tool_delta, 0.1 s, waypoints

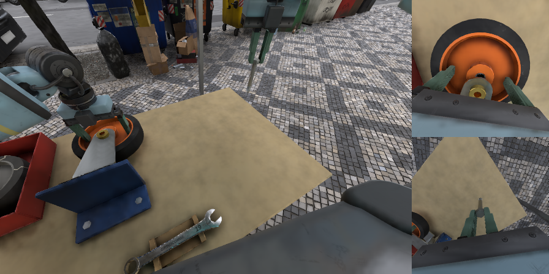R 141 160 430, -1 100 1, 100 1 3, 18. L -312 340 307, -1 100 0, 96 0 27, 110. Base. Camera 426, 0 76 65, 100 0 0

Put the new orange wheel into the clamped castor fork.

R500500499500500500482 L500499500500499500499 B500500500
